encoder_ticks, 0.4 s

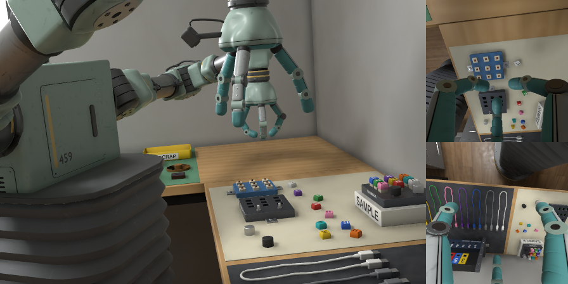R joints 116 15 -87 89 -108 124 124, 452 -18 286, 0 0 -100, 0 100 0, 142, tips 0 -82 147, 71 41 147, -71 41 147. L joints 121 93 -103 116 -134 135 24, 310 503 144, 0 0 -100, 65 76 0, 34, tips 0 30 134, 20 -11 133, -20 -11 133. Torso joints 279. Base. Camera 662 -716 374, -37 91 -18, 93 36 -9
3372,2214,1061,3061,825,3457,3464,142,0,-82,147,71,41,147,-71,41,147,3423,3109,874,3373,524,3583,2316,34,0,30,134,20,-11,133,-20,-11,133,279,0,0,2048

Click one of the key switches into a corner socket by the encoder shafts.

3369,2214,1065,3061,818,3463,3462,142,0,-82,147,71,41,147,-71,41,147,3497,3157,725,3359,517,3493,2808,27,0,22,133,20,-11,132,-20,-11,132,279,0,0,2048
